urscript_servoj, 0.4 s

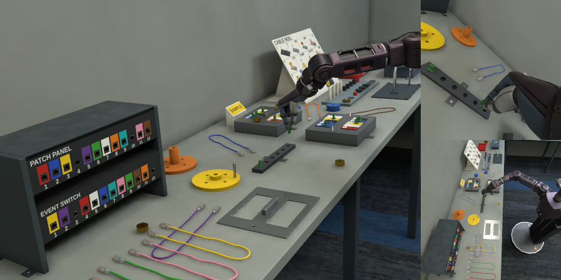R joints 91 53 -98 78 65 -54 47, 628 -315 94, 1 0 -100, 98 -20 1, 0, tips 12 32 105, 14 43 105, 6 37 55, -8 33 51, -18 33 46. Torso joints 644. Base. Camera 260 1039 529, 40 -86 -32, -91 -40 -8
servoj([1.5846, 0.9180, -1.7110, 1.3631, 1.1338, -0.9449, 0.8284])
rq_move(255)
set_thumb([0.012, 0.032, 0.105])
set_index([0.014, 0.043, 0.105])
set_middle([0.006, 0.037, 0.055])
set_ring([-0.008, 0.033, 0.051])
set_little([-0.018, 0.033, 0.046])
set_torso([0.644])
set_base([0.000, 0.000, 0.0000])

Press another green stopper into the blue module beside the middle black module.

servoj([1.5467, 1.1651, -1.6605, 1.3415, 1.2414, -0.8558, 0.5706])
set_thumb([0.014, 0.044, 0.102])
set_index([0.015, 0.036, 0.103])
set_ring([-0.008, 0.034, 0.049])
set_little([-0.018, 0.034, 0.045])
